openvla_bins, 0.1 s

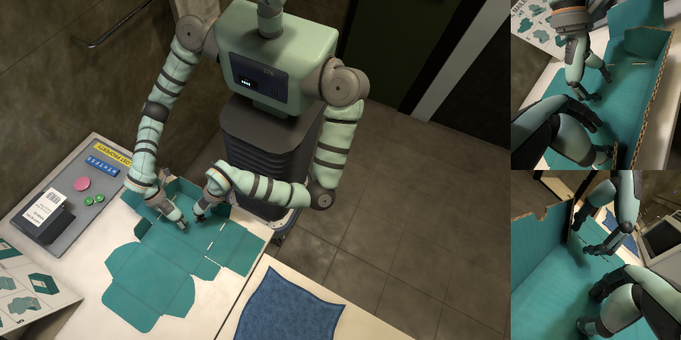R -249 165 972, 2 49 87, 71 61 -36, 31, tips 13 17 105, 18 60 105, 3 61 105. L -151 137 953, 14 42 90, 81 -57 13, 29, tips 12 -19 104, 17 -60 105, 3 -61 105. Base. Camera 1757, -2 -49 -87

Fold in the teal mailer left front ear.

128 128 128 128 128 128 87 128 128 128 128 128 128 128 128 128 128 128 129 128 128 128 91 128 128 128 128 128 128 128 128 128 128 128 128
